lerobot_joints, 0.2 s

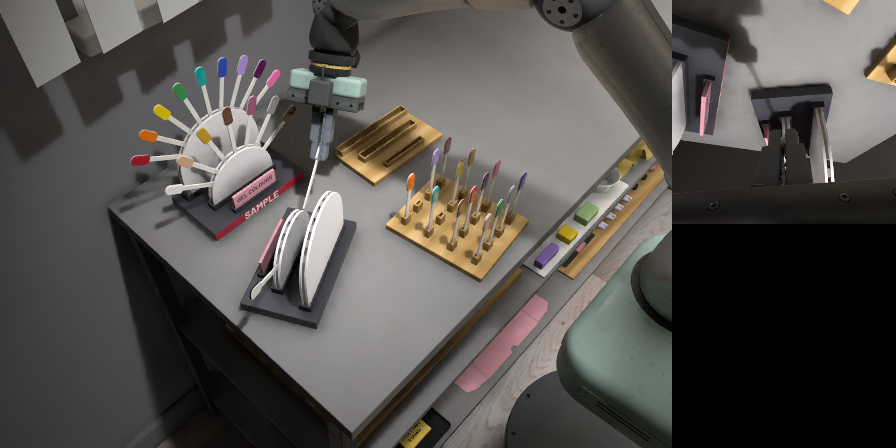R joints -23 38 -17 81 42 77 57, 571 234 119, -23 48 -85, -89 -45 -1, 3. Torso joints 415. Camera 21 716 793, 48 -44 -76, -71 -70 -4
{"j1.pos": -23.1, "j2.pos": 38.3, "j3.pos": -16.8, "j4.pos": 80.9, "j5.pos": 42.2, "j6.pos": 77.4, "j7.pos": 56.9, "grip.pos": 3, "t1.pos": 415.3}

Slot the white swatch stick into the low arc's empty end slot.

{"j1.pos": -23.5, "j2.pos": 38.2, "j3.pos": -16.6, "j4.pos": 81.5, "j5.pos": 42.3, "j6.pos": 76.7, "j7.pos": 56.9, "grip.pos": 0, "t1.pos": 415.3}
